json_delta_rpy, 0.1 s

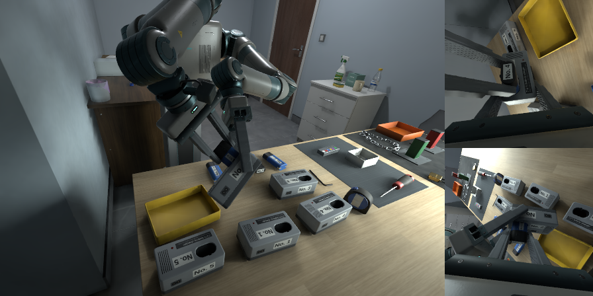R 717 -185 997, -3 58 -81, 21 -79 -58, 44. L 753 -143 953, 65 -15 -74, -69 29 -66, 75. Camera 1075 -406 1258, -73 45 -52, 49 87 6

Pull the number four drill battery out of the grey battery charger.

{"right": {"position": {"x": -1.6, "y": -1.1, "z": 0.8}, "grip": 0.27}, "left": {"grip": 0.50}}
